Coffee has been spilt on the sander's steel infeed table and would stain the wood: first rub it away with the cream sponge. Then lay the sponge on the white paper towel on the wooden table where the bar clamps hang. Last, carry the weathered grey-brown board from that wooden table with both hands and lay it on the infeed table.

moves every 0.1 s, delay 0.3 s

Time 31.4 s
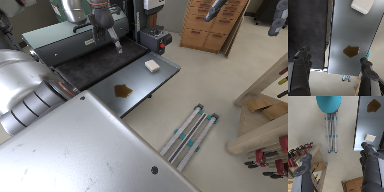C553 R563526336500600500425500566126t500425645i523574647m500574647r477574647e586485255 L461568380500600500575500434126t500576645i523426647m500426647r477426647e389523341

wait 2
L499502502500497499500
L498506504499494498500
L497509506498490497500e497515502
L498513508497486496500e497519503
L499517510496484496500e498525505
L502520511496481496500e501531508
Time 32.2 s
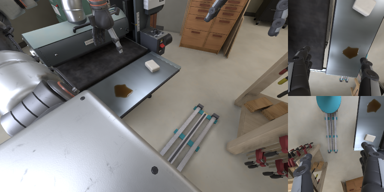C553 R563526336500600500425500566126t500425645i523574647m500574647r477574647e586485255 L461569381502600499579498439126t500576645i523426647m500426647r477426647e388525341

L507523512495479496500e503534510
L513526512494479496500e509533514
L520527512493479497500e514535517
L527527512493479499500e521533521
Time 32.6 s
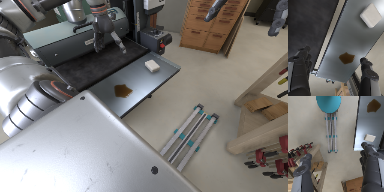C553 R563526336500600500425500566126t500425645i523574647m500574647r477574647e586485255 L461577386510599495592489462126t500576645i523426647m500426647r477426647e388536343

L534524511493480500500e528527523
L541519510494481501500e533522524
L545515509496482503500e538516525
L546510508498483505500e540508524
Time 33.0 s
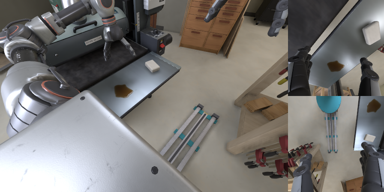C553 R563526336500600500425500566126t500425645i523574647m500574647r477574647e586485255 L473590391516598487599483498126t500576645i523426647m500426647r477426647e398554353

L546505506499485506500e540500522
L544500506501486507500e540493520
L540496506503486507500e538489517
L536493505505488506500e535486514
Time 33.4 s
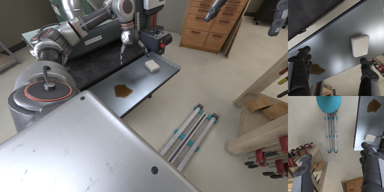C553 R563526336500600500425500566126t500425645i523574647m500574647r477574647e586485255 L493595395513598486597491524126t500576645i523426647m500426647r477426647e415558364

L530491505506489506500e532487511
L524490505506490505500e526486508
L519491504505492504500e521485506
L513492503504495503500e515488504
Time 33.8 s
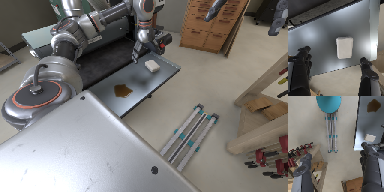C553 R563526336500600500425500566126t500425645i523574647m500574647r477574647e586485255 L507592397506600492592498540126t500576645i523426647m500426647r477426647e427553369

L508494502503497502500e509493502
hold
hold
hold
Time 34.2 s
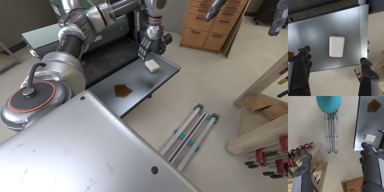C553 R563526336500600500425500566126t500425645i523574647m500574647r477574647e586485255 L514589399500600499587500549126t500576645i523426647m500426647r477426647e437548372

L500502500t500499500i500501500m500501500r500501500
L500509500t500494500i500506500m500506500r500506500
L500519501500499500500t500488500i500512500m500512500r500512500
L500528502t500489500i500512500m500512500r500512500
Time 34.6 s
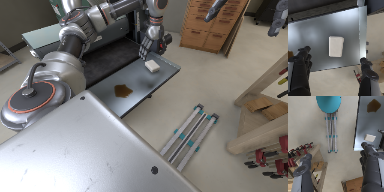C553 R563526336500600500425500566126t500425645i523574647m500574647r477574647e586485255 L515589399500600500587500550126t500575645i523426647m500426647r477426647e438547372

L499533502t500490500i500511500m500511500r500511500
L500531501t500493500i500511500m500511500r500511500
L500527500t500494500i500511500m500511500r500511500
L500523500t500494500i500511500m500511500r500511500
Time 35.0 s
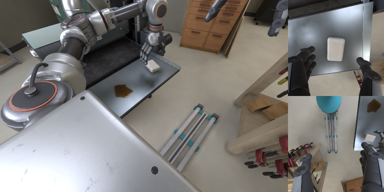C553 R563526336500600500425500566126t500425645i523574647m500574647r477574647e586485255 L515598400500600500586500551108t500565645i523439647m500439647r477439647e438550372

L500519500t500493500i500511500m500511500r500511500
L500511500t500492499i500511500m500511500r500511500
Lt500491499i500511500m500511500r500511500
Lt500490500i500511500m500511500r500511500
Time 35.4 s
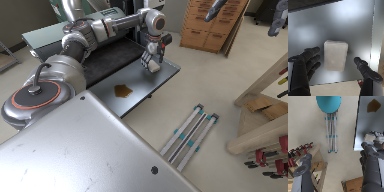C553 R563526336500600500425500566126t500425645i523574647m500574647r477574647e586485255 L515609400500600500586500551088t500558646i523451647m500451647r477451647e437555371

Lt500490500i500505500m500505500r500505500
Lt500490500i500505500m500505500r500505500
Lt500490500
Lt500494500i500501500m500501500r500501500
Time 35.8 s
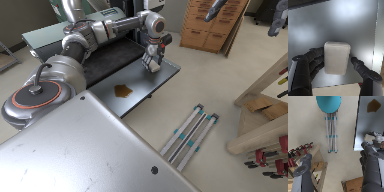C553 R563526336500600500425500566126t500425645i523574647m500574647r477574647e586485255 L515611400500600500586500551064t500547645i523465647m500465647r477465647e437556371

Lt500494499i500505499m500505499r500505499
Lt500485497i500511498m500511498r500511498
Lt500477494i500515497m500515497r500515497
Lt500480496
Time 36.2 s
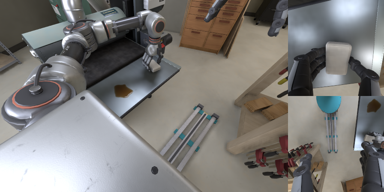C553 R563526336500600500425500566126t500425645i523574647m500574647r477574647e586485255 L515611400500600500586500551056t500540645i523466647m500466647r477466647e437556371

Lt500487498i500510499m500510499r500509499
Lt500495500i500506500m500506500
Li500505500m500505500
L500497500t500499500i500504500m500504500r500504500
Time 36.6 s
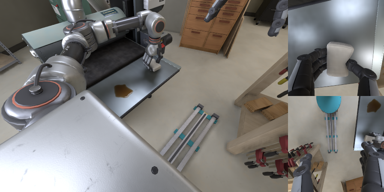C553 R563526336500600500425500566126t500425645i523574647m500574647r477574647e586485255 L515611400500600500586500551032t500527643i523477645m500477645r477477645e437556371

L500489500t500499500i500503500m500503500r500503500
L500482500t500499500i500502500r500502500
L500479500t500499500m500502500r500502500
L500482500
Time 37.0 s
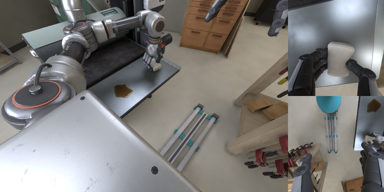C553 R563526336500600500425500566126t500425645i523574647m500574647r477574647e586485255 L515610400500600500586500551034t500530644i523478646m500478646r477478646e437556371

L500490500t500498500i500502500m500502500r500502500
hold
Lt500497500
Li500502499m500502499
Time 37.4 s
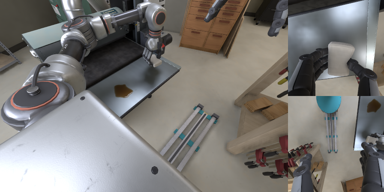C553 R563526336500600500425500566126t500425645i523574647m500574647r477574647e586485255 L514602400500600500586500551038t500533645i523477647m500477647r477477647e437553372

Lt500497499 B498500500
B489501501
L500500499r500502500 B475502502
B460502503
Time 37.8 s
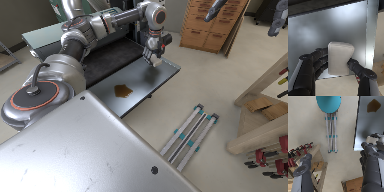C553 R563526336500600500425500566126t500425645i523574647m500574647r477574647e586485255 L515602400500600500586500551040t500535645i523477647m500477647r477477647e437553371

Lt500496500 B449502504
B443503505
B441504505
B444504505
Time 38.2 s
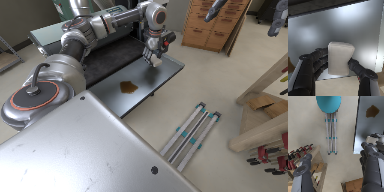C553 R563527336500600500425500566126t500425645i523574647m500574647r477574647e588485256 L514603399500600500586500551041t500536645i523477647m500477647r477476647e439553373

B451504504
B461503503
B473502502
B487501501
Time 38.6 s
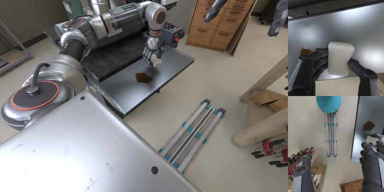C553 R563526336500600500425500566126t500425645i523574647m500574647r477574647e589485257 L515602400500600500586500551042t500536645i523477647m500476647r477476647e440553374

hold
hold
hold
hold
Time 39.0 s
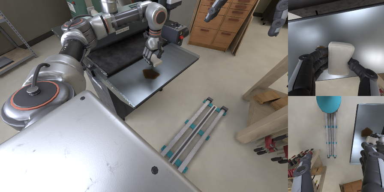C553 R563526336500600500425500566126t500425645i523574647m500574647r477574647e587485256 L515602400500600500586500551042t500536645i523477647m500476647r477476647e438553372

hold
hold
hold
L509505502
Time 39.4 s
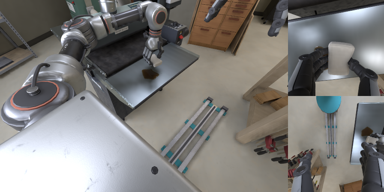C553 R563526336500600500425500566126t500425645i523574647m500574647r477574647e586485255 L515602400500600500586500551042t500536645i523477647m500476647r477476647e437553372

L517510503
L518516503
L514520502
L502518496
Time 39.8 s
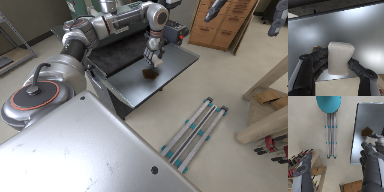C553 R563526336500600500425500566126t500425645i523574647m500574647r477574647e586485255 L518604400500600500586500551042t500536645i523477647m500476647r477476647e441554372

L488513491
L475506485
L467502480
L464501479
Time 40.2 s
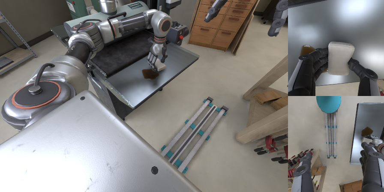C553 R563526336500600500425500566126t500425645i523574647m500574647r477574647e586485255 L519611399500600500586500551042t500536645i523477647m500476647r477476647e441556372

L463501479
L463501479
L463501479
L464501477
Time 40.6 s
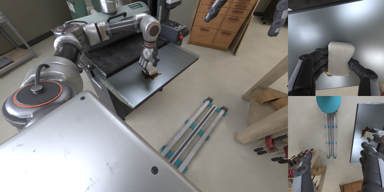C553 R563526336500600500425500566126t500425645i523574647m500574647r477574647e586485255 L507612391500600501586499551042t500536645i523477647m500477647r477477647e429556369

L469501475
L487501471
L507501468
L523501478
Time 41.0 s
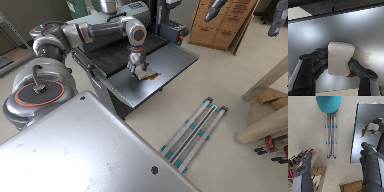C553 R563526336500600500425500566126t500425645i523574647m500574647r477574647e586485255 L491612382500600501586499551042t500536645i523477647m500477647r477478647e412554363

L533501493
L537501508e536504517
L538501518
L538501522
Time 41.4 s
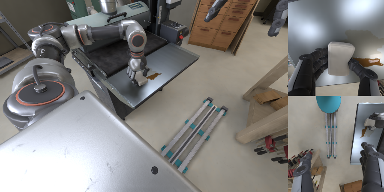C553 R563526336500600500425500566126t500425645i523574647m500574647r477574647e586485255 L497612371500600500586500550042t500536645i523477647m500477647r477477647e414555364

L538501522
L538501522
L538501522
L538501523
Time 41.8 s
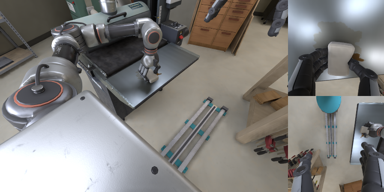C553 R563526336500600500425500566126t500425645i523574647m500574647r477574647e586485255 L511612378500600499586501551041t500536645i523477647m500477647r477476647e427556369

L537500522
L535495521
L531488519
L519475514
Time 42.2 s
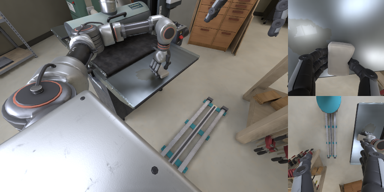C553 R563526336500600500425500566126t500425645i523574647m500574647r477574647e586485255 L529612388500600499586501551041t500536645i523477647m500477647r477476647e448558373

L504464511
L486460512
L473461514
L467462516
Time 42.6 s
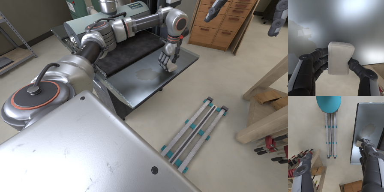C553 R563526336500600500425500566126t500425645i523574647m500574647r477574647e586485255 L537602395500600500586500551041t500536646i523477647m500477647r477476647e457554373

L466463517
L466463516
L467463515e480480497
L469465515e481476496
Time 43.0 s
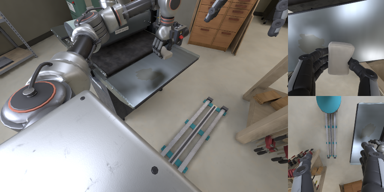C553 R563526336500600500425500566126t500425645i523574647m500574647r477574647e586485255 L526587401500600500586500551041t500536646i523477647m500477647r477476647e451548373

L471469514e484480496
L478476511e488484496
L486484507e493487497
L494492503e496492498
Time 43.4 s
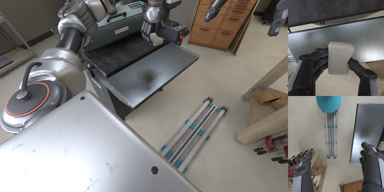C553 R563526336500600500425500566126t500425645i523574647m500574647r477574647e586485255 L512572407501600500586500550041t500536646i523477647m500477647r477476647e441540372

L498498501
hold
hold
B501500500
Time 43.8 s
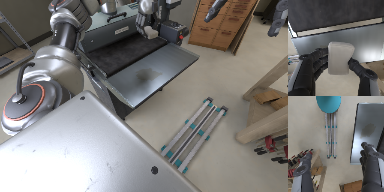C553 R563526336500600500425500566126t500425645i523574647m500574647r477574647e586485255 L506566410500600500586500551041t500536646i523477647m500477647r477476647e438535371

B503500498
B506499495
B510499493
B514500491
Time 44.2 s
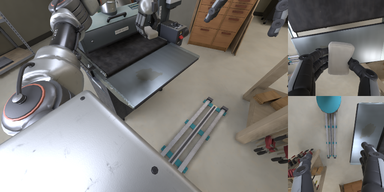C553 R563526336500600500425500566126t500425645i523574647m500574647r477574647e586485255 L506566410500600500586500551041t500536646i523477647m500477647r477476647e438534371

B517499488
B520498486
B523499484
B526499482
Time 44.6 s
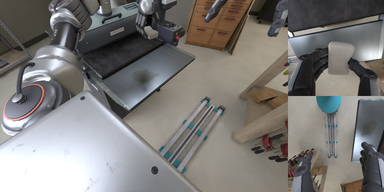C553 R563526336500600500425500566126t500425645i523574647m500574647r477574647e587485255 L506566410500600500586500551041t500536646i523477647m500477647r477476647e438534371

B529499479
B533500477
B537500475
B540500474
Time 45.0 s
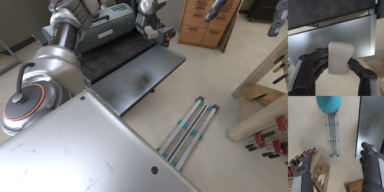C553 R563526336500600500425500566126t500425645i523574647m500574647r477574647e585485255 L506566410500600500586500551041t500536646i523477647m500477647r477476647e436534370

B543502472
B547503469
B550504468
B552506466
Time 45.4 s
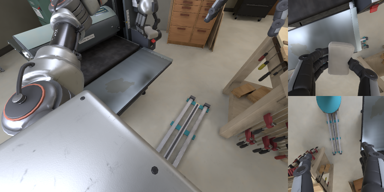C553 R563526336500600500425500566126t500425645i523574647m500574647r477574647e585485254 L506566410500600500586500551041t500536646i523477647m500477647r477476647e435534369

B555507465
B558509463
B560511462
B562513461
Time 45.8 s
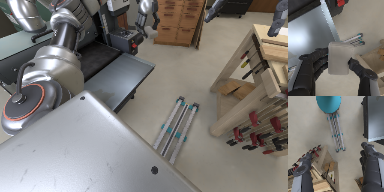C553 R563526336500600500425500566126t500425645i523574647m500574647r477574647e584485254 L506566410500600500586500551041t500536646i523477647m500477647r477476647e434534368

B564516460
B566519459
B567521458
B568524457
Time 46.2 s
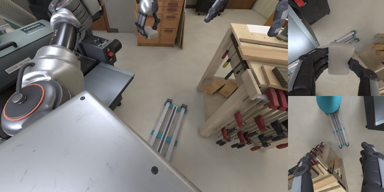C553 R563526336500600500425500566126t500425645i523574647m500574647r477574647e584485253 L506566410500600500586500551041t500536646i523477647m500477647r477476647e434534367

B568526457
B569529457
B568532456
B567534455
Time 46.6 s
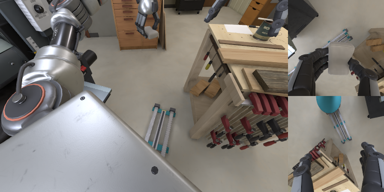C553 R563526336500600500425500566126t500425645i523574647m500574647r477574647e585485253 L506566410500600500586500551041t500536646i523477647m500477647r477476647e434534366

B566536456
B565538456
B563540456
B561542456
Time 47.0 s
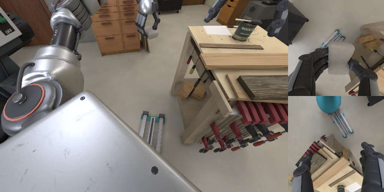C553 R563526336500600500425500566126t500425645i523574647m500574647r477574647e586485255 L506566410500600500586500551041t500536646i523477647m500477647r477476647e438534371

B559544457
B557545457
B554545458
B551546459
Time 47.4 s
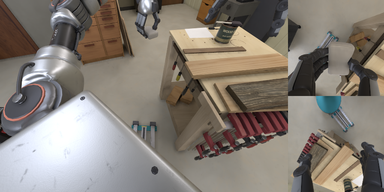C553 R563526336500600500425500566126t500425645i523574647m500574647r477574647e586485255 L506566410500600500586500551041t500536646i523477647m500477647r477476647e438534371

B548546460
B545546460
B541546461
B538545463
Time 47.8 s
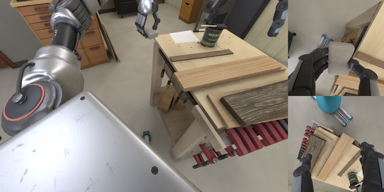C553 R563526336500600500425500566126t500425645i523574647m500574647r477574647e586485253 L506566410500600500586500551041t500536646i523477647m500477647r477476647e436534366

B536543465
B533542466
B529541468
B526539470
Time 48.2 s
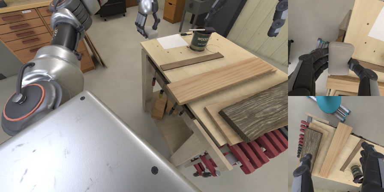C553 R563526336500600500425500566126t500425645i523574647m500574647r477574647e587485253 L506566410500600500586500551041t500536646i523477647m500477647r477476647e437534367

B524537471
B522534473
B519532475
B516530477
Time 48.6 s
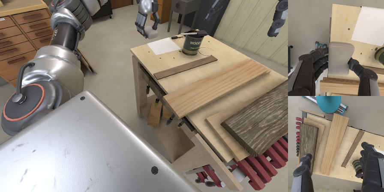C553 R563526336500600500425500566126t500425645i523574647m500574647r477574647e587485254 L506566410500600500586500551041t500536646i523477647m500477647r477476647e437534368

B515527479
B513524481
B510521483
B508518485
